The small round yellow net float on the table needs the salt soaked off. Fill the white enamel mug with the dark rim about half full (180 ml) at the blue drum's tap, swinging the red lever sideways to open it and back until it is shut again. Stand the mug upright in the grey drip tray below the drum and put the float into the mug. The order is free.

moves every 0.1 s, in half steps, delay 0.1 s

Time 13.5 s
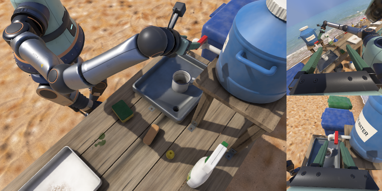C557 R540612373555558561574500433039e443608339 L437568475530526408406524476080e433615560

R531532522
R528530521
R524526516
R515516511
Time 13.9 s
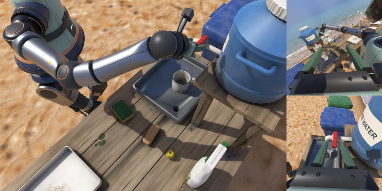C557 R546619377555558561574500433039e447610343 L437568475530526408406524476080e433615560

hold
hold
R499500498500502500493
R500500500
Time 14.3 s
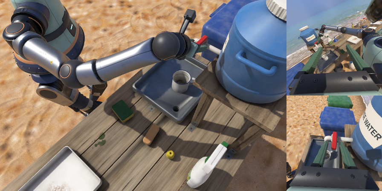C557 R547620377555558560574500432039e447610344 L437568475530526408406524476080e433615560

R500500500500500500493
R500500500500500500493
R498500501500500500493
R500500500500500500493
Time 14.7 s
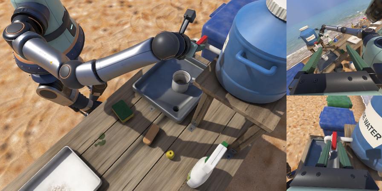C557 R546620377555558560573500432021e447610343 L437568475530526408406524476080e433615560

R500500500500500500493
R500500500500500500493
hold
hold
R500500500500500500494
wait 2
R498500501500510500500
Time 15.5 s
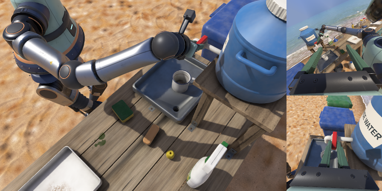C557 R546620377555558560573500432016e447610343 L437568475530526408406524476080e433615560

R497500503500520500500
R494500507500530500500
R492500508502536499500
R493500509502538499500e473492472
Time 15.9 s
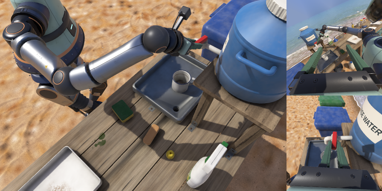C557 R545620379565558549561500420016e443611339 L437568475530526408406524476080e433615560

R495500509502538499500
R495500509502538499500
R496500510500538500500
R498500510500538500500
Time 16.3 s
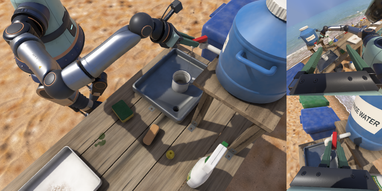C557 R544620381578557526532500405016e439609335 L437568475530526408406524476080e433615560

R498500510500538500500
R498500510503538501500
R499498509502538499500
R500498511502538499500
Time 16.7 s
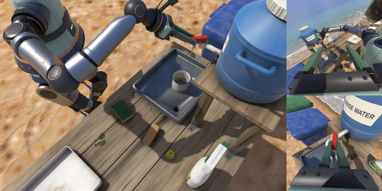C557 R543620384582557505507500400016e441607337 L437568475530526408406524476080e433615560

R502498510502538499500
R502498510502538499500
R502498510502540499500
R504498509502540499500
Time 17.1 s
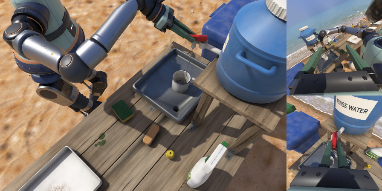C557 R544620387579557479474500403016e450604349 L437568475530526408406524476080e433615560

R504498509502538499500
R506498508502534499500
R505498507502526499500
R503498503502514499500
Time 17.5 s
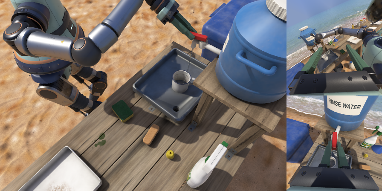C557 R545620389572557461453500412016e456602359 L437568475530526408406524476080e433615560

hold
hold
hold
hold
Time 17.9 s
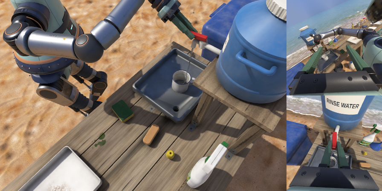C557 R545620389570557458449500414016e457602362 L437568475530526408406524476080e433615560

hold
hold
hold
hold
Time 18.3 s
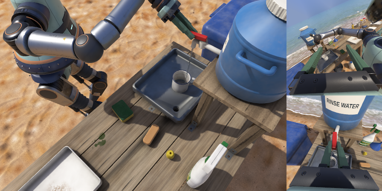C557 R545620389570557458449500414016e457602362 L437568475530526408406524476080e433615560

hold
hold
hold
hold
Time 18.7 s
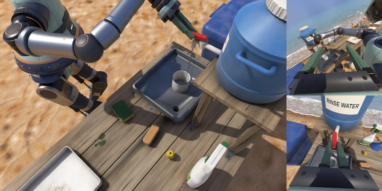C557 R545620389570557458449500414016e457602362 L437568475530526408406524476080e433615560

hold
hold
hold
hold
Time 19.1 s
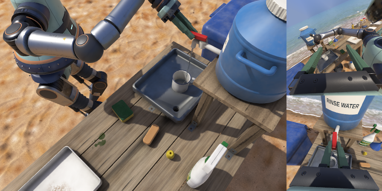C557 R545620389570557458449500414016e457602362 L437568475530526408406524476080e433615560

hold
hold
hold
hold
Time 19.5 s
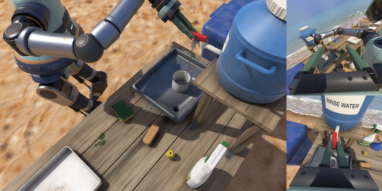C557 R545620389570557458449500414016e457602362 L437568475530526408406524476080e433615560

hold
hold
hold
hold
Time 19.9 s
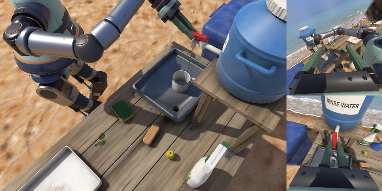C557 R545620389570557458449500414016e457602362 L437568475530526408406524476080e433615560

hold
hold
hold
hold
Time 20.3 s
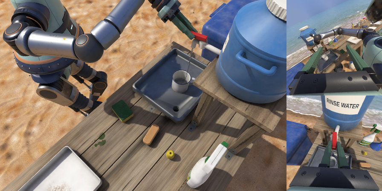C557 R545620389570557458449500414016e457602362 L437568475530526408406524476080e433615560

hold
hold
hold
hold
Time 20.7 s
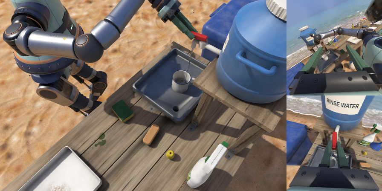C557 R545620389570557458449500414016e457602362 L437568475530526408406524476080e433615560

hold
hold
hold
hold
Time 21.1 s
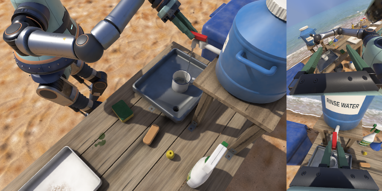C557 R545620389570557458449500414016e457602362 L437568475530526408406524476080e433615560

hold
hold
hold
hold
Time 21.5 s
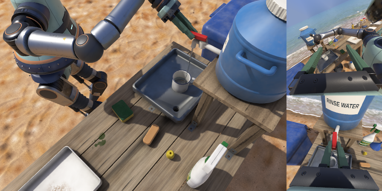C557 R545620389570557458449500414016e457602362 L437568475530526408406524476080e433615560

hold
hold
hold
hold
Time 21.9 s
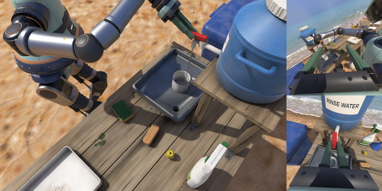C557 R545620389570557458449500414016e457602362 L437568475530526408406524476080e433615560

hold
hold
hold
hold
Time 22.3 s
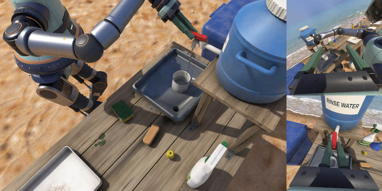C557 R545620389570557458449500414016e457602362 L437568475530526408406524476080e433615560

hold
hold
hold
hold
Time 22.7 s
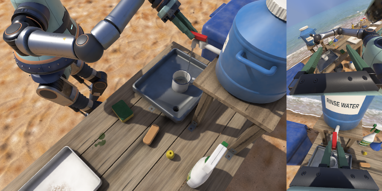C557 R545620389570557458449500414016e457602363 L437568475530526408406524476080e433615560

hold
hold
hold
R500498496500492500500
